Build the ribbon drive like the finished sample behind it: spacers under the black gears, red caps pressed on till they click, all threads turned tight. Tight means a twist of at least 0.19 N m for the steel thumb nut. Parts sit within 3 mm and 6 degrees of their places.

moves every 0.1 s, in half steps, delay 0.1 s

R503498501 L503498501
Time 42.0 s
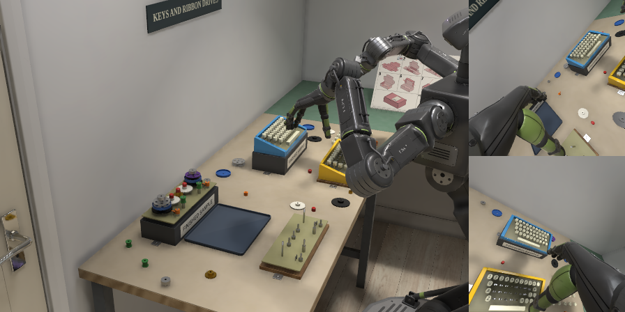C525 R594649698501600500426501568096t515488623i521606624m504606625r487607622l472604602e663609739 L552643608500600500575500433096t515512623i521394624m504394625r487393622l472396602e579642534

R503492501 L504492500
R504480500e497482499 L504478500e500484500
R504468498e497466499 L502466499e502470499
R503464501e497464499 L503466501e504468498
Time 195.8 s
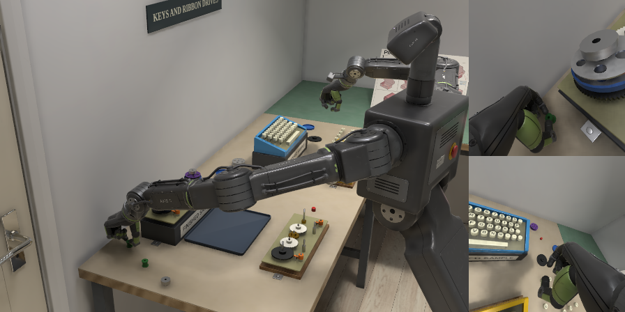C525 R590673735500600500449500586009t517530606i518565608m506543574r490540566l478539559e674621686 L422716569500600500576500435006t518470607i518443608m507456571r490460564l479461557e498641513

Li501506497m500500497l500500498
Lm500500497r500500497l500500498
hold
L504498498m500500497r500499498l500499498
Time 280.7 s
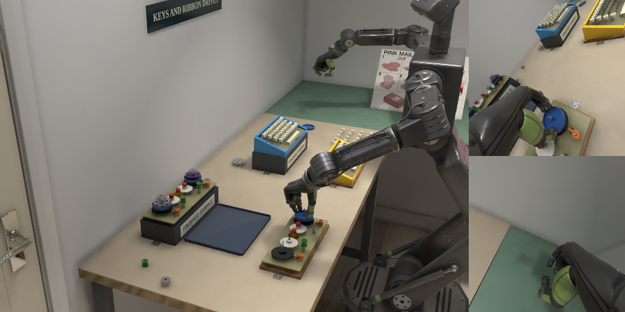C525 R601673854500600500427500568009t517530606i518565608m506543574r490540566l478539559e696621830 L548702591504600500551498414036t514480624i524429625m506427625r490457555l478458551e624623574

hold
Lt503483496i499506498m499508497r500501501l500500501
Lt502492499i499500500m500502499r500502504
Lt502502500i500494500m500496500r500502508l501502505
Lt501506500i500492500m500494500r500501506l501502507
Lt501507500i501492500m500494500r500501503
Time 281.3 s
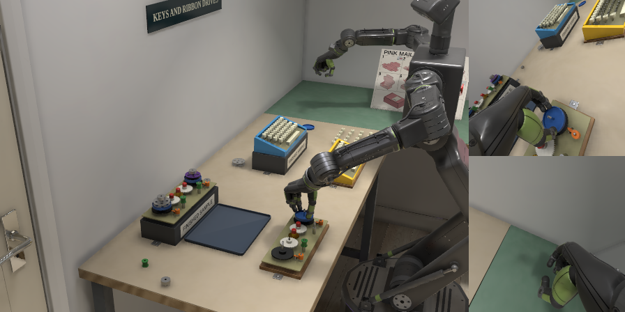C525 R601673854500600500427500568009t517530606i518565608m506543574r490540566l478539559e696621830 L549702591504600500551498414037t514479624i523428625m506426625r490459559l478459552e625623574

Lt501507500m500497500r500500502l500501504
Lt500503500i500499500r500500502l500500502
L500498500t500501500r500500502
L500492500t500499500r500500502
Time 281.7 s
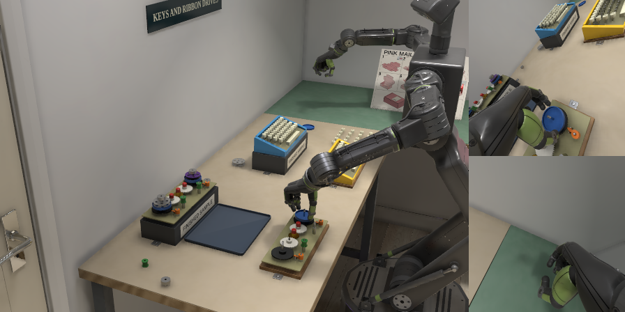C525 R601673854500600500427500568009t517530606i518565608m506543574r490540566l478539559e696621830 L549702591504600500551498414051t515486624i524420625m506421625r490459564l478461559e624623574

L503482501
L503472501r500501501
L502466499
L502466499
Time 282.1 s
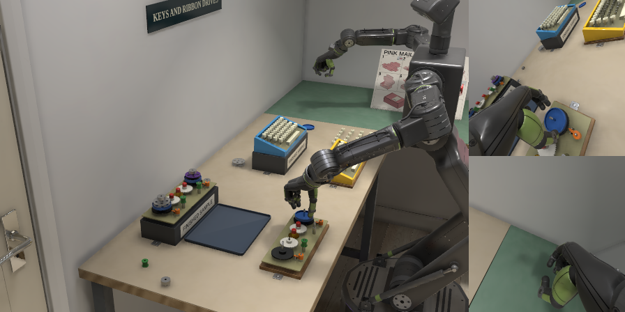C525 R601673854500600500427500568009t517530606i518565608m506543574r490540566l478539559e696621830 L549699591504600500551498414050t515485624i524421625m506421625r490459566l478461559e626622574

L501474502
L501484502
hold
hold
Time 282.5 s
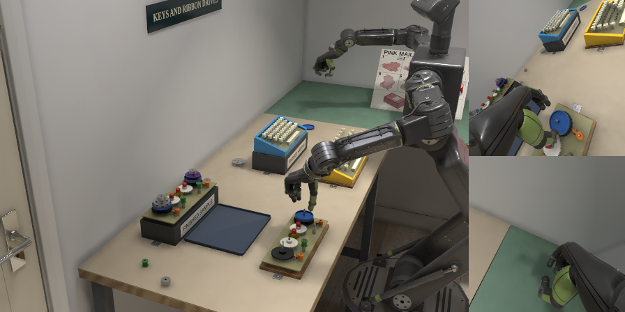C525 R601673854500600500427500568009t517530606i518565608m506543574r490540566l478539559e696621830 L548694591504600500551498414050t515485624i524421625m506421625r490460566l478461559e627621573

hold
Lt500501501i500499501m500501500
Lt499506501i498493502m499510497
Lt499516501i495484501m499528479
Lt500522499i494481499m500533460
Lt501520498i494482497m500522460
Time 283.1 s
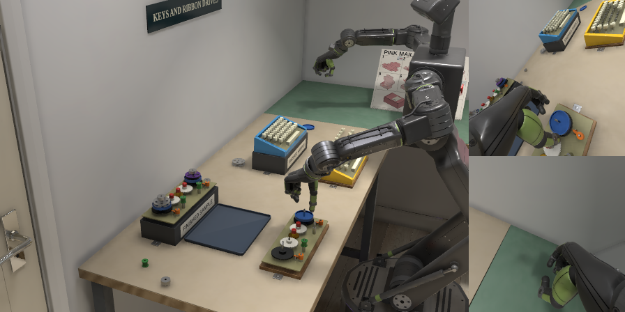C525 R601673854500600500427500568009t517530606i518565608m506543574r490540566l478539559e696621830 L548694591504600500551498414056t514496626i520409627m505442613r490460566l478461559e627621573

Lm501509474
Lm501501488
Lm501501494
Lt500501500m500500496
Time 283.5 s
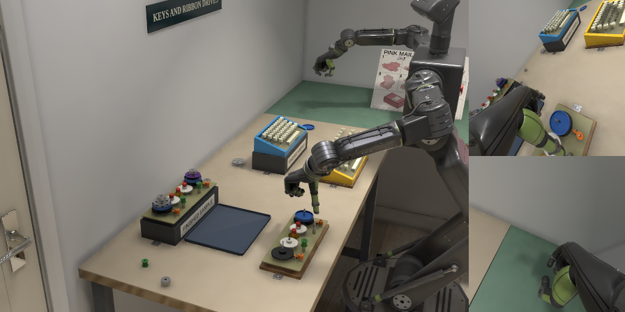C525 R601673854500600500427500568009t517530606i518565608m506543574r490540566l478539559e696621830 L548694591504600500551498414071t515511623i516395624m506456577r490460566l478461559e627621573

hold
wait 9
L503496501t500497501i500502501
L503490512t500487501i499516499
L503484527t500487501
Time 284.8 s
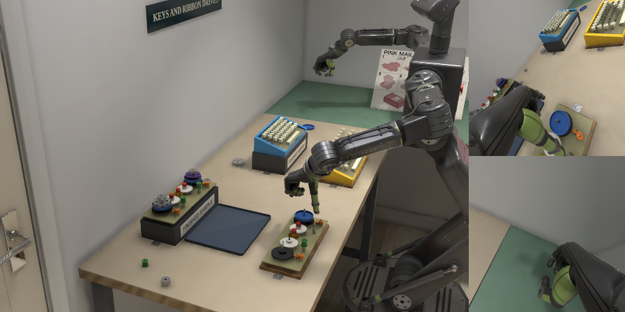C525 R601673854500600500427500568009t517530606i518565608m506543574r490540566l478539559e696621830 L548694591504600500551498414071t515512623i516395624m506457574r490460566l478461559e627621573

L503480549t500489500i500513496
L506478569t500492496i501513483
L505478589t500490490i501512485
L506478600t500488483i501510488
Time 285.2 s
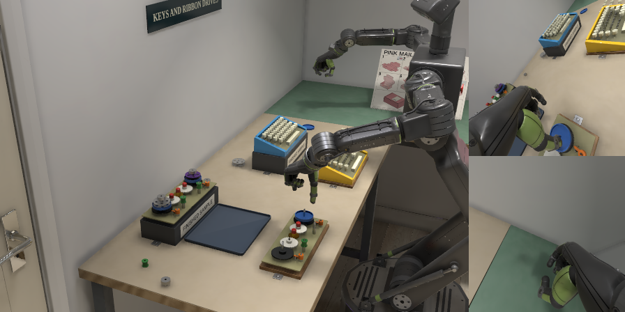C525 R601673854500600500427500568009t517530606i518565608m506543574r490540566l478539559e696621830 L549690601503600500551498414045t515496624i515416619m506457574r490460566l478461559e629620573

L507480603t500491486i501509497
L505482604500500500500t501490491i501506499
L505482602t501490497i501505500
L506482602500500500500t500497500
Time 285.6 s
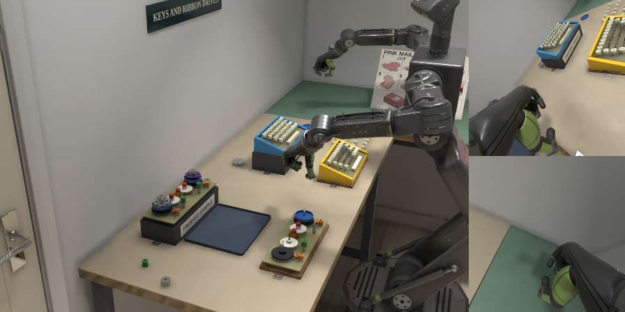C525 R601673854500600500427500568009t517530606i518565608m506543574r490540566l478539559e696621830 L549686623503600500551498414025t516483608i517429608m506457574r490460566l478461559e626620574

L507484603t500498499i501506499m500500498r500500499l501500499
L505486602t500499499i500502500m501500500r500499500l501500500
L505486602t501497499m500500501
L505486604500500500500t500499500i499500500m500500501r500500501
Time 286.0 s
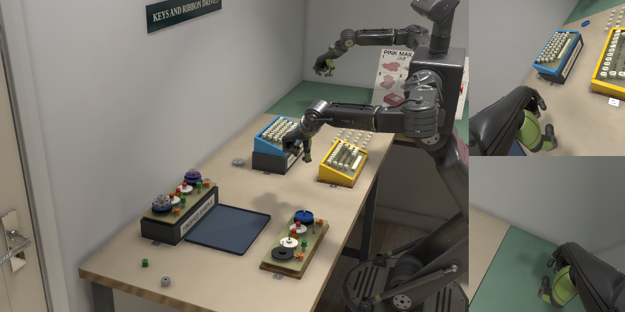C525 R601673854500600500427500568009t517530606i518565608m506543574r490540566l478539559e696621830 L550683646503600500551498414017t516478606i518434607m506457573r490460565l479461559e617623576

L505486604t501495499i501505498m500500498r500500498l500500499
L505486604t500499500i500501500m500500499r500501500l500501500e428528541
L507486603501500502500t501495499i501504499m500500498r500500498l500500499
L506486602t500500501i499496502m500500501r500500501l500500501
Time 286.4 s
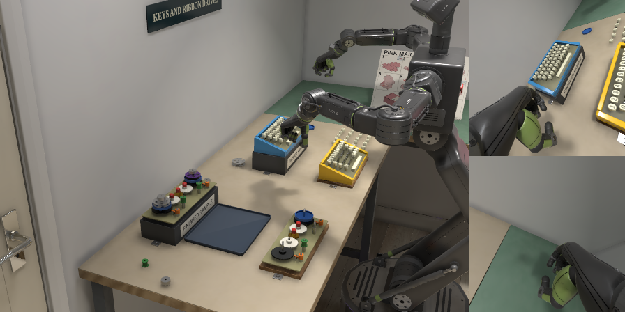C525 R601673854500600500427500568009t517530606i518565608m506543574r490540566l478539559e696621830 L551680669503600500551498414012t517474606i518436606m506457573r490460565l479461559e603630584

L506488602i499497501
L505486602m500500502
L505488602i500499500
L506488602499500503500e437510588
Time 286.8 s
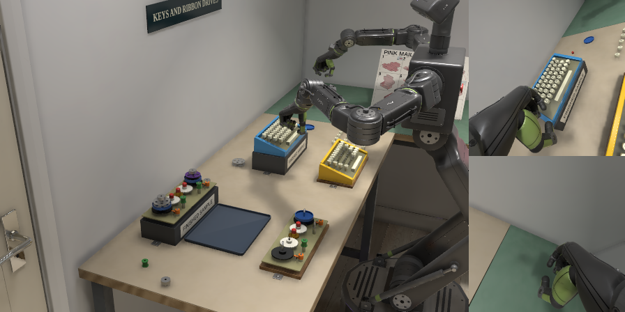C525 R601673854500600500427500568009t517530606i518565608m506543574r490540566l478539559e696621830 L551678692502600500551499414013t517473606i517433608m506457574r490460566l479461560e587636598

L507488603e441504597
L505488602e450506597
L505490602e458504596
L506490600
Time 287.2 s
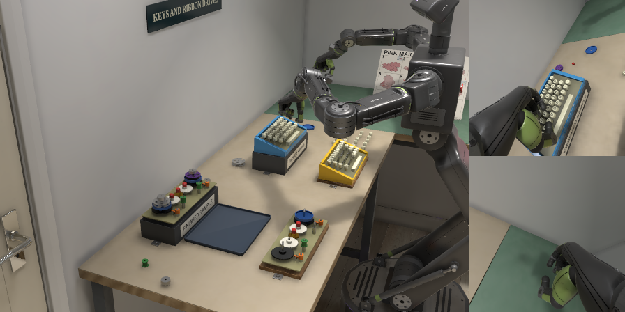C525 R601673854500600500427500568009t517530606i518565608m506543574r490540566l478539559e696621830 L552675715501600500551499414014t517474607i517433608m506457574r490460566l479461560e574638618

L506490600
L505494602
L504494601
L506498600501500502500
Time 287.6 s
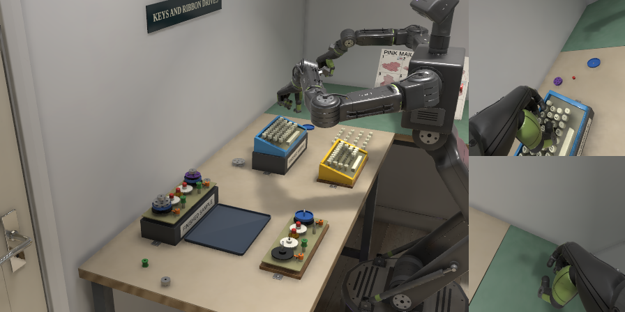C525 R601673854500600500427500568009t517530606i518565608m506543574r490540566l478539559e696621830 L553674737501600500551499414014t517474607i517433608m506457574r490460566l479461560e568638640

L505508598
L504518596e509500598
L504534581
L501550565
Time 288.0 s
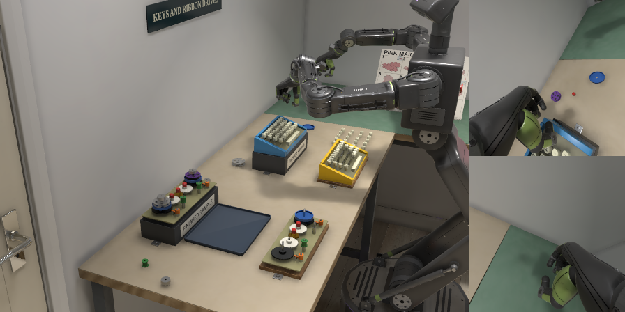C525 R601673854500600500427500568009t517530606i518565608m506543574r490540566l478539559e696621830 L554676760501600499551499414014t517474607i517433608m506457574r490460566l479461560e568638662

L500568556
L500578556
L502582556
L503582553502498504500
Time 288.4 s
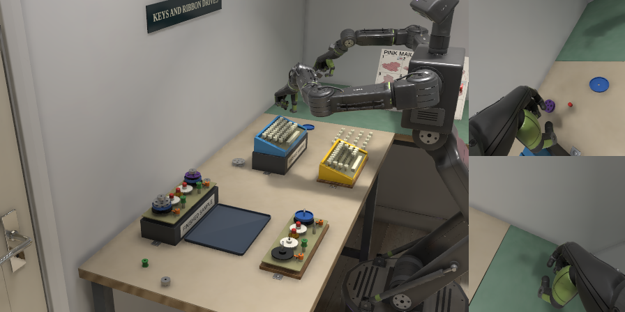C525 R601673854500600500427500568009t517530606i518565608m506543574r490540566l478539559e696621830 L554690774501600499551499414014t517474607i517433608m506457574r490460566l479461560e572644676

L502572545e532520556
L500560537e529506553
L499542524503500501500e523504538
L501530513
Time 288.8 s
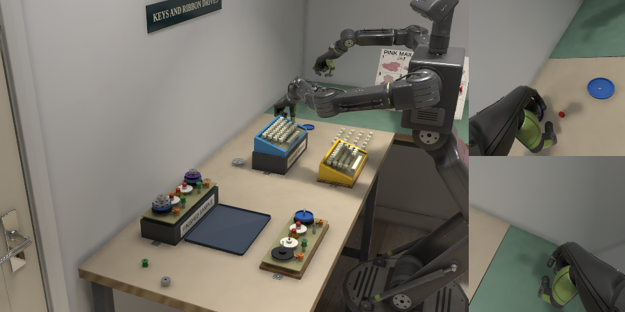C525 R601673854500600500427500568009t517530606i518565608m506543574r490540566l478539559e696621830 L554706785500600499551499414014t517474607i517433608m506457574r490460566l479461560e579648688

L501518502
L501508497
L501502497
hold
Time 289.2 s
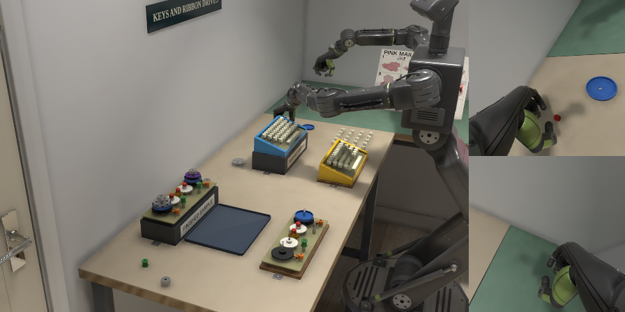C525 R601673854500600500427500568009t517530606i518565608m506543574r490540566l478539559e696621830 L554711787500600500551500414014t517474607i517433608m506457574r490460566l479461560e581650691

hold
hold
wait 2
L501496493
hold
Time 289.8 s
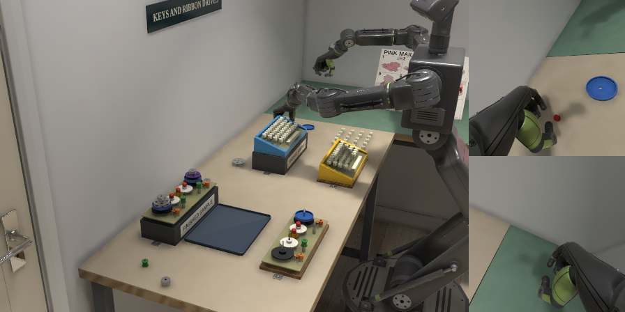C525 R601673854500600500427500568009t517530606i518565608m506543574r490540566l478539559e696621830 L554711787500600500551500414014t517474607i517433608m506457574r490460566l479461560e581650691

hold
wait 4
L507506501
L511514506
L509522505
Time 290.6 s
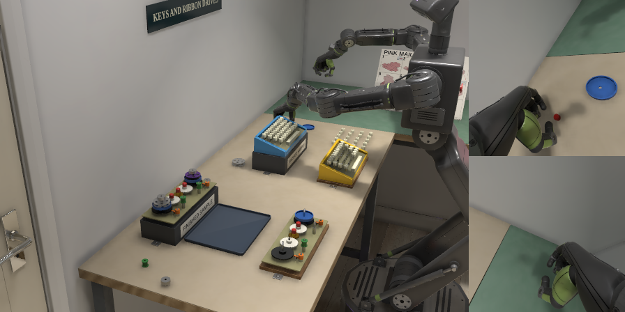C525 R601673854500600500427500568009t517530606i518565608m506543574r490540566l478539559e696621830 L555712787500600500551500414014t517474607i517433608m506457574r490460566l479461560e581650691

L504524500
L501518497
L501510497
hold
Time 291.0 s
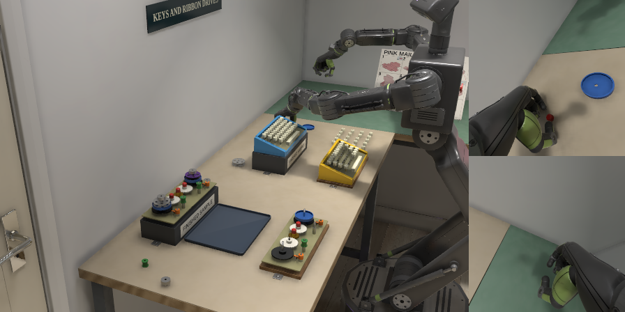C525 R601673854500600500427500568009t517530606i518565608m506543574r490540566l478539559e696621830 L556717788500600500551500414014t517474607i517433608m506457574r490460566l479461560e584653693

hold
hold
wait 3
Lt500495500i500505500
L503496497
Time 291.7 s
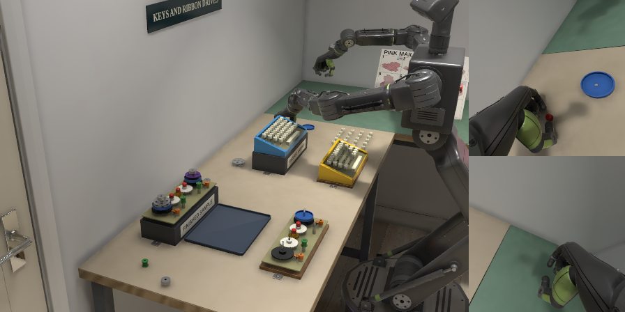C525 R601673854500600500427500568009t517530606i518565608m506543574r490540566l478539559e696621830 L556717788500600500551500414014t517473607i517433608m506457574r490460566l479461560e584653693

Li500505500
Li501505500
Li501505500
Lt500502500i501505500
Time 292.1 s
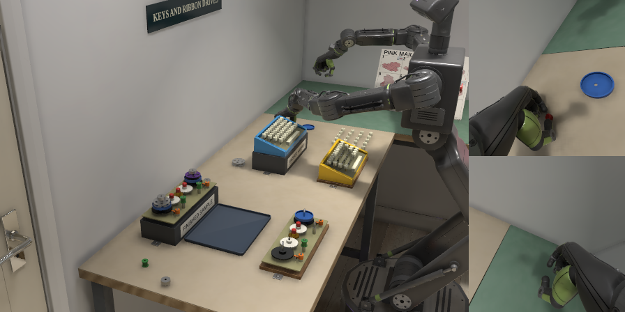C525 R601673854500600500427500568009t517530606i518565608m506543574r490540566l478539559e696621830 L556717788500600500551500414005t517468607i518439608m506457574r490460566l479461560e584653693

Lt500504500i500505500
Li500505500
Li500505500
Lt500499499i500501499
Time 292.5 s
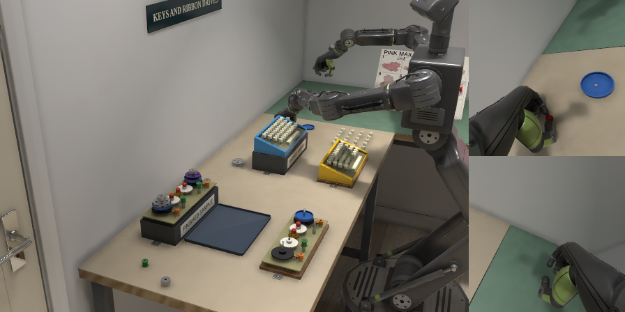C525 R601673854500600500427500568009t517530606i518565608m506543574r490540566l478539559e696621830 L556717788500600500551500414006t517472607i519445608m506457574r490460566l479461560e584653693

Lt501495499i501502498m500500498r500500499l500500499
Lt500495500i500503500m500499500r499500500l500501500
Lt501500500i500501500
Lt500499499i501504498m500500499r500500499l500500499
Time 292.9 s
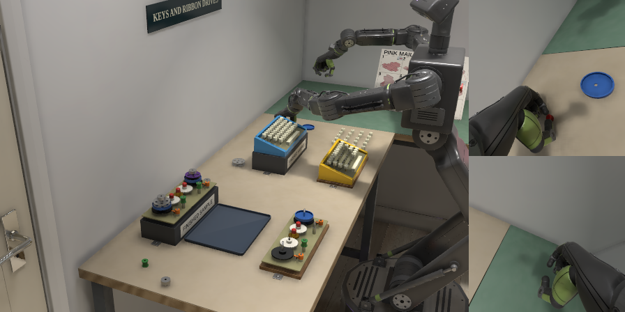C525 R601673854500600500427500568009t517530606i518565608m506543574r490540566l478539559e696621830 L556717788500600500551500414003t517469607i519445609m506456574r490460566l479461559e584653693

Lt500498498i501505497m500500497r500500497l501500497
Lt500496498i501505497
Lm500500497r500500497l501499497
Lm500500497r500500497
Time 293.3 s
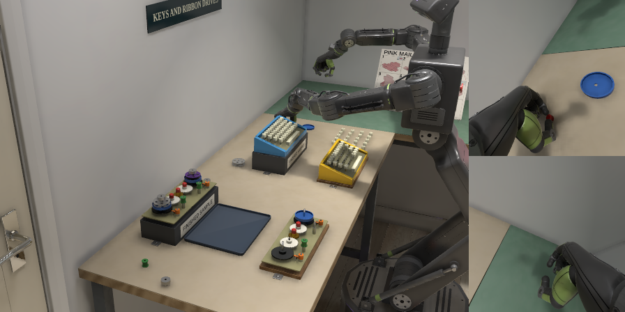C525 R601673854500600500427500568009t517530606i518565608m506543574r490540566l478539559e696621830 L556717788500600500551500414003t518469607i519445608m507456571r490460563l479461557e584653693

Lm500500497l500500498
Lm500500497r500500497l500500498
hold
L501494497m500500497r500499498l500499498
L501486497
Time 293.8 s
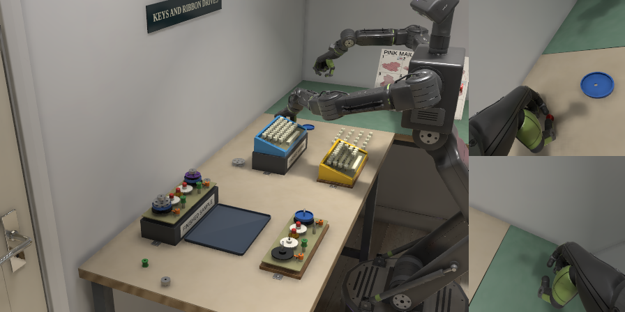C525 R601673854500600500427500568009t517530606i518565608m506543574r490540566l478539559e696621830 L556717788500600500551500414003t518469607i519445609m507456567r490460559l479460554e584653693

L501474491
L500462478500498500500t499498498r500499499l500499499
L498452466500496500500
L499442457500496500500e467472458
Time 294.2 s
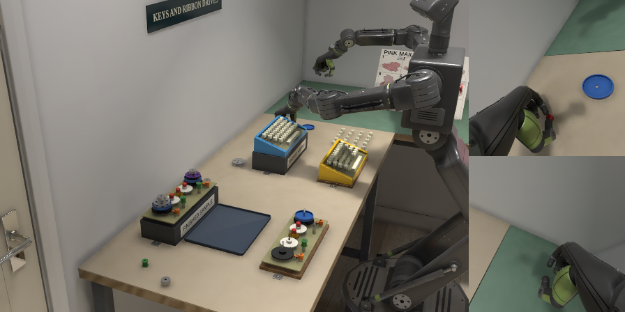C525 R601673854500600500427500568009t517530606i518565608m506543574r490540566l478539559e696621830 L556712786500600500552500415003t518469607i519445609m507456565r490459558l478459553e581651690

L498432449500494500500e464466450
L496424441499494498500e465464443
L496420434499492498500e468462440
L497416432499492498500
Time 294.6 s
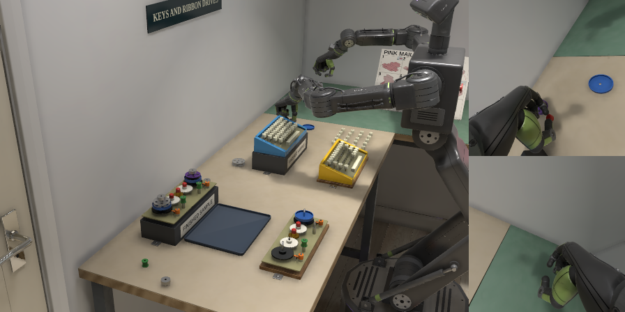C525 R601673854500600500427500568009t517530606i518565608m506543574r490540566l478539559e696621830 L555699776500600500555500417003t518469607i519445609m507456565r490459558l478459552e573645678

L497416432499492498500
L497420436500494500500
L496432434500494500500
L494450429499492498500
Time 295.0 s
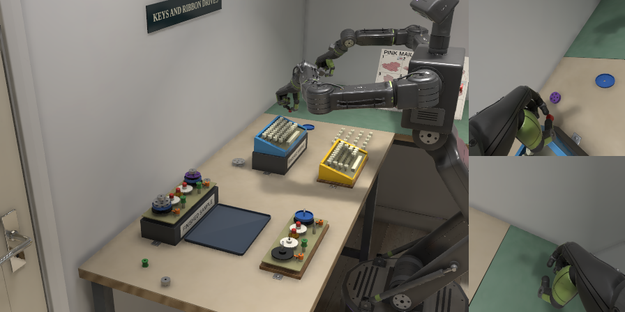C525 R601673854500600500427500568009t517530606i518565608m506543574r490540566l478539559e696621830 L554681762499600501560501420003t518469607i519445609m507456565r490459558l478459552e568637664

L493466418499490498500
L492480404499488498500e497488421
L491488393500488500500e502488408
L491496391500488500500
